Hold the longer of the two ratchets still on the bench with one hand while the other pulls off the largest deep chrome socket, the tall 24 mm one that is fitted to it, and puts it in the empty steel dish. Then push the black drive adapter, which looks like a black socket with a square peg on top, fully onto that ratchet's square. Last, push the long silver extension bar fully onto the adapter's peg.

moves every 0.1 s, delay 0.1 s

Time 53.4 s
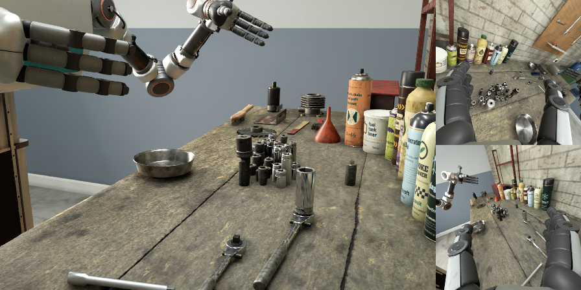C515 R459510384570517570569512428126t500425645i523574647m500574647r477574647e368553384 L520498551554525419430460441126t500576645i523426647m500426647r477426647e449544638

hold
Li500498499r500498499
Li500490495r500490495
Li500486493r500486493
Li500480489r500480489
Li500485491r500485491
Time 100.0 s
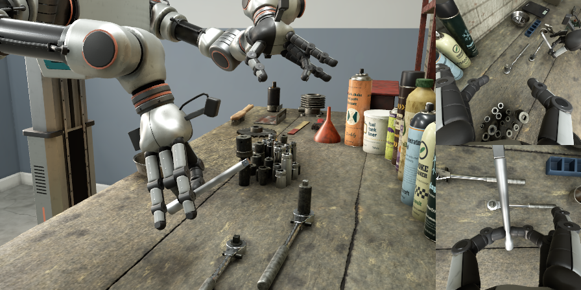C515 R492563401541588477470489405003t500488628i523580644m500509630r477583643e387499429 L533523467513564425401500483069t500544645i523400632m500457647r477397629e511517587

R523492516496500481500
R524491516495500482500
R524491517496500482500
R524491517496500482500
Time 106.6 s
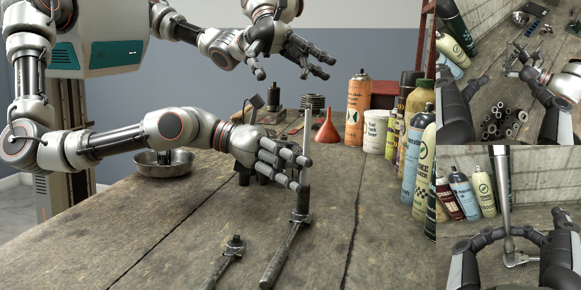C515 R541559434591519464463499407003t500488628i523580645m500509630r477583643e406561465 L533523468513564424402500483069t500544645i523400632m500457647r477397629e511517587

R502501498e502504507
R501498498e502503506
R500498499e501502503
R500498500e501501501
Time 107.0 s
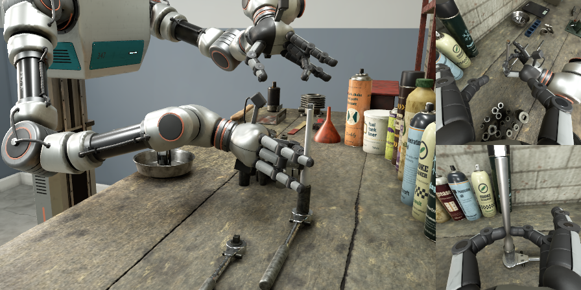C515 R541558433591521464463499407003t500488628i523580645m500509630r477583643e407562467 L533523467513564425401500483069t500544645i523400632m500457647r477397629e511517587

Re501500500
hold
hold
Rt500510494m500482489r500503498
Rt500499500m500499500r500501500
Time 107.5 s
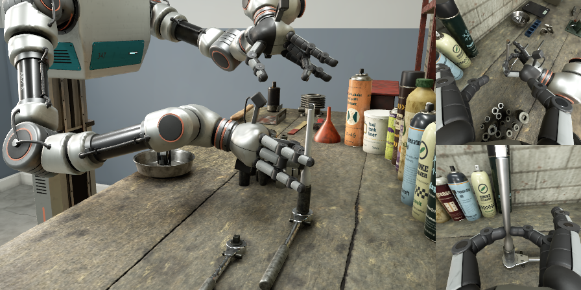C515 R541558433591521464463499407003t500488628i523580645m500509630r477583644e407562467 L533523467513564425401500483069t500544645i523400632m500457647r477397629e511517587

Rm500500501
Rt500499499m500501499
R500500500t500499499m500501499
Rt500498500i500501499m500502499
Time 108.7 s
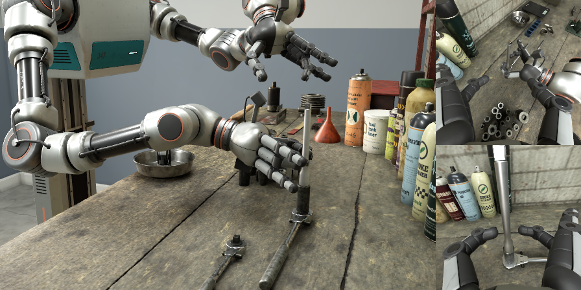C515 R541558433591521464463499407032t500474629i523596635m500524631r477597634e407562467 L533523467513564425401500483069t500544645i523400632m500457647r477397629e511517587

R484495506500500501500t500488507i500504497m500514508r500504496
R480492507t500489507i500504496r500504496
R478489508501499503500t500499500m500500497
R476483509502497506500t500498500i500504496m500501500
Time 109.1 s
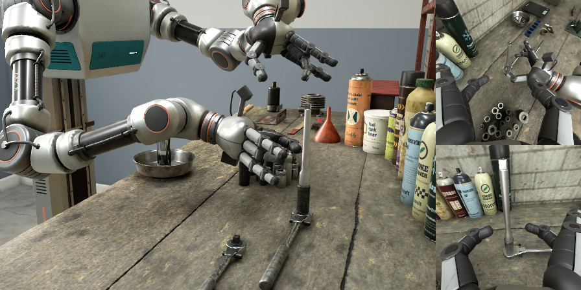C515 R533555436591522464463498407056t500464634i523599632m500537638r477601630e401564467 L533523467513564425401500483069t500544645i523400632m500457647r477397629e511517587

R476478509503496509500t500495506i500502498m500507508
R475474509504496512500t500491511m500509511
R475472509504495513500
R476472509504495513500
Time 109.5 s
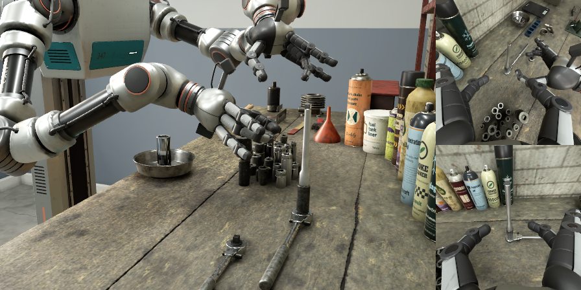C515 R521544441588539471470498405068t500457642i523598633m500543644r477603629e394556457 L533523467513564425401500483069t500544645i523400632m500457647r477397629e511517587

R477474508504495513500i500505496
R480477507503495511500
R485483505503496509500t500500499i500504496
R490488503502498506500i500503497
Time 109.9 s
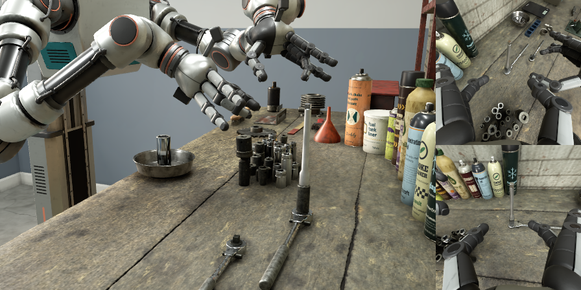C515 R513535444583552478475498403070t500455644i523600631m500543645r477603629e393548450 L533523467513564425401500483069t500544645i523400632m500457647r477397629e511517587

R495493502501499503500i500503497
hold
hold
hold
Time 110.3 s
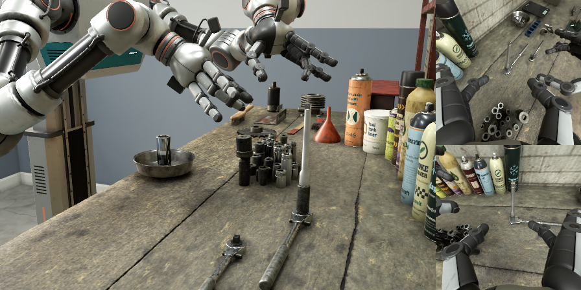C515 R511533445581556480477499403070t500455643i523600632m500543645r477603629e394545447 L533523467513564425401500483069t500544645i523400632m500457647r477397629e511517587

Ri500504496
hold
hold
hold
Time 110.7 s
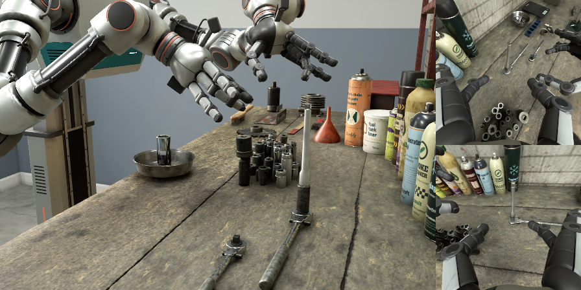C515 R511533445581556480477499403070t500455643i523600631m500543645r477603629e394545447 L533523467513564425401500483069t500544645i523400632m500457647r477397629e511517587

hold
hold
hold
hold
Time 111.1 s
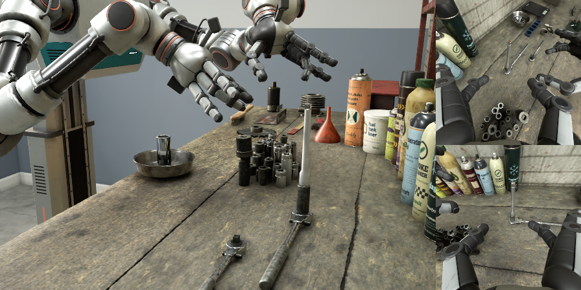C515 R511533445581556480477499403070t500455643i523600631m500543645r477603629e394545447 L533523467513564425401500483069t500544645i523400632m500457647r477397629e511517587

done
